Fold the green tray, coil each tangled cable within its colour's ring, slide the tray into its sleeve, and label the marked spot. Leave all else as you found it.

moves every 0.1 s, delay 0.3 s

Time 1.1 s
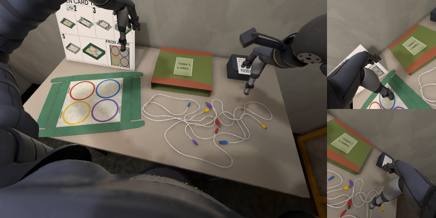C560 R568580327500600500527500596096t515488623i521606624m504606625r487607622l472604602e628555263 L474564357500600500473500404096t515512623i521394624m504394625r487393622l472396602e395549318 E515560

hold
E508498
E530493
E562485
E595476
E623469
E642465
E649464
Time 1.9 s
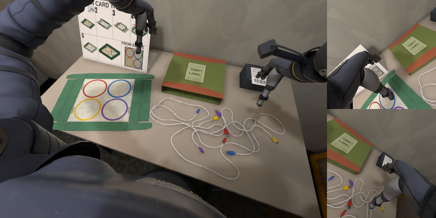C558 R581581316500600500541500591096t515488623i521606624m504606625r487607622l472604602e631556243 L493565359500600500459500409096t515512623i521394624m504394625r487393622l472396602e409550332 E524558

E644465
E627469
E600475
E565484
hold
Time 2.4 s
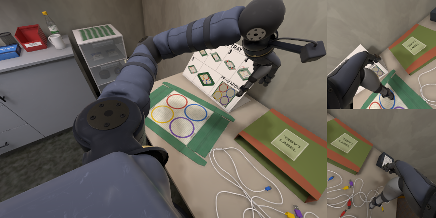C547 R615584237500600500592500539096t515488623i521606624m504606625r487607622l472604602e603559150 L579568328500600500408500460096t515512623i521394624m504394625r487393622l472396602e499553365 E566547

hold
hold
hold
hold
hold
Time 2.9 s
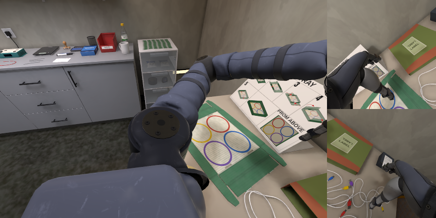C543 R612586203500600500599500511096t515488623i521606624m504606625r487607622l472604602e576560123 L604569301500600500401500488096t515512623i521394624m504394625r487393622l472396602e538555359 E583543

hold
R500497500 L500497500
R500491500e500491500 L500491500e500491500
R500484500e500483500 L500484500e500483500
R500477500e500479500 L499477500e501479500
R499474500e501478501 L499474500e502478499
R500476500e500478500 L500476499e501478499
R500479500e500478500 L500479500e500478500
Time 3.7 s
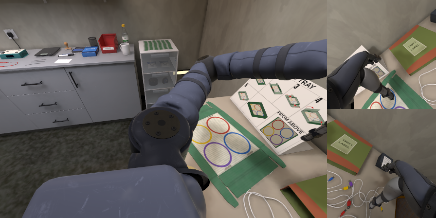C543 R612585202500600500599500511096t515488623i521606624m504606625r487607622l472604602e575560123 L604569300500600500401500489096t515512623i521394624m504394625r487393622l472396602e538554359 E583543

R500480500e500479500 L500480500e499479500
R500479500e500479500 L500479500e500479500
R500479500e500479500 L500479500e500479500
R500479500e500479500 L500479500e500479500
R500480500e500480500 L500480500e500480500
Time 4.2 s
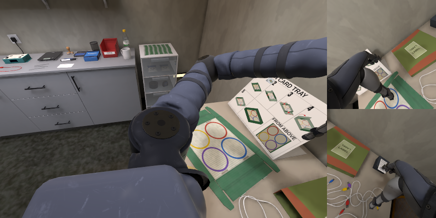C543 R612584202500600500599500511096t515488623i521606624m504606625r487607622l472604602e576560123 L604568301500600500401500489096t515512623i521394624m504394625r487393622l472396602e538554359 E583543

R500482500e499481499 L499482500e499481500
R500488500e499485499 L499488500e498484501
hold
hold
hold
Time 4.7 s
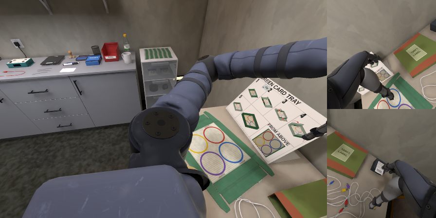C543 R612584203500600500599500511096t515488623i521606624m504606625r487607622l472604602e576560123 L604568300500600500401500489096t515512623i521394624m504394625r487393622l472396602e538554359 E583543

R500499500 L501499500
hold
B498500500
B491500500
B478500500
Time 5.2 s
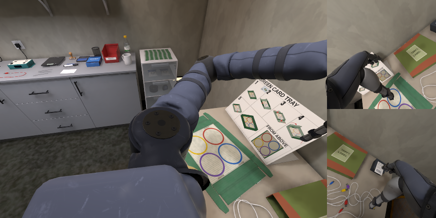C543 R612585202500600500599500511096t515488623i521606624m504606625r487607622l472604602e575560123 L604569300500600500401500489096t515512623i521394624m504394625r487393622l472396602e538554359 E583543

B463500500
B451500500
B443500500
B439500499
B438500499
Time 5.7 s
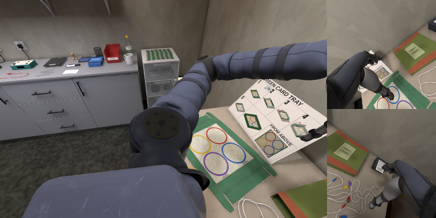C543 R612586203499600500599501511096t515488623i521606624m504606625r487607622l472604602e571560122 L604570300499600500401499489096t515512623i521394624m504394625r487393622l472396602e533554358 E583543

B441500499
B447500500
B456500500
B469500500
B483500500
